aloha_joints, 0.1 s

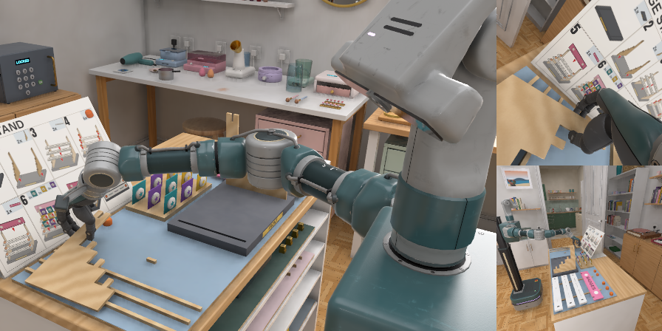R joints 87 31 -93 61 60 -58 35, 754 -209 55, -1 -19 -98, 100 2 -1, 29, tips 16 26 124, 24 69 125, 7 70 125, -10 42 56, -22 41 51. Torso joints 622. Base. Camera 36 422 624, 41 -82 -40, -88 -47 4
[1.510, 0.547, -1.621, 1.062, 1.046, -1.019, 0.603, 0.30, 0.016, 0.026, 0.124, 0.024, 0.069, 0.125, 0.007, 0.070, 0.125, -0.010, 0.042, 0.056, -0.022, 0.041, 0.051, 0.622, 0.000, 0.000, 0.000]

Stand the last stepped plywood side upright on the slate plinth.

[1.566, 0.483, -1.676, 1.075, 0.947, -1.139, 0.632, 0.14, 0.019, 0.062, 0.109, 0.022, 0.051, 0.119, 0.006, 0.051, 0.118, -0.010, 0.043, 0.056, -0.021, 0.041, 0.052, 0.623, 0.000, 0.000, 0.000]
